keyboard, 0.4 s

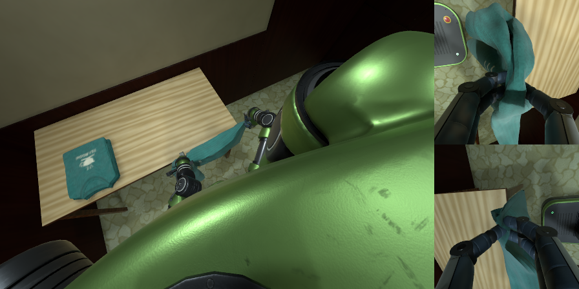R 176 746 432, -14 96 25, 45 28 -85, 0, tips 0 -8 144, 12 4 145, -12 5 145. L -158 737 189, -11 92 37, -39 -38 84, 5, tips 0 19 144, 12 -4 147, -12 -3 146. Base. Camera 975, 0 93 36, 100 0 0

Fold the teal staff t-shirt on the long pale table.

R> d3 f1 w1 L> d3 w1 x5 B 6 30 0.0
